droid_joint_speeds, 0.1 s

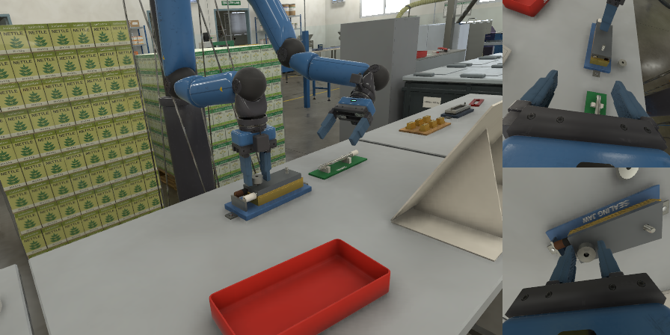R joints 25 -14 112 0 -98 12, 323 -330 74, 0 0 -100, 60 80 0, 39. L joints -20 24 59 54 -89 82, 470 -116 124, -33 -74 -59, -91 40 0, 94. Torso joints 845. Base. Camera 667 -1016 390, -43 83 -35, 90 43 -8

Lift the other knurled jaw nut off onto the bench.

[0.00, 0.01, -0.01, -0.01, -0.02, 1.04, 0.79, 0.00, 0.00, -0.01, 0.00, 0.00, 0.00, 0.00, 0.000, 0.000, 0.000, 0.00]
